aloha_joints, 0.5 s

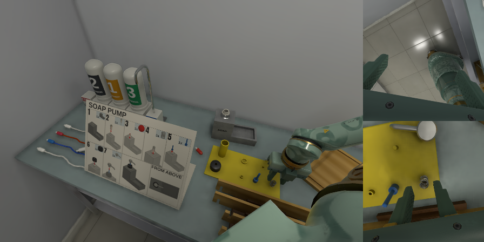R joints 21 96 -75 117 -130 44 72, 193 -478 57, 0 0 -100, -73 -68 0, 33. L joints 94 62 -79 90 137 -128 75, 471 392 360, 0 0 -100, 0 -100 0, 110. Torso joints 456. Base. Camera 103 -39 655, 61 -34 -72, -49 -87 0
[1.641, 1.075, -1.375, 1.577, 2.386, -2.240, 1.306, 1.00, 0.363, 1.670, -1.315, 2.036, -2.264, 0.766, 1.254, 0.30, 0.456, 0.000, 0.000, 0.000]

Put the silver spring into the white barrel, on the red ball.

[1.641, 1.075, -1.375, 1.577, 2.386, -2.240, 1.306, 1.00, 0.346, 1.612, -1.332, 1.978, -2.298, 0.739, 1.280, 0.30, 0.456, 0.000, 0.000, 0.000]
